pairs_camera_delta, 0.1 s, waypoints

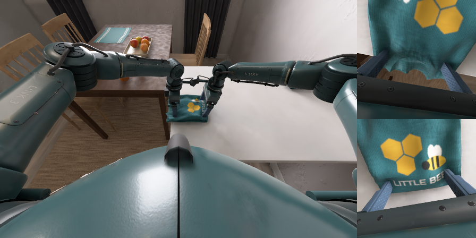R 129 -67 637, -20 57 79, 1 -81 59, 108. L -18 -69 639, -1 58 81, 0 81 -58, 110. Base. Head 0 54. Camera 1283, 0 -58 -81

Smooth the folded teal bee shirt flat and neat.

R: position x=+0 y=+0 z=+1 grip=+1 | L: position x=-2 y=+0 z=+0 | base forward=+0 left=+0 turn_left=+0.0 | head pan=+0.1 tilt=-0.4
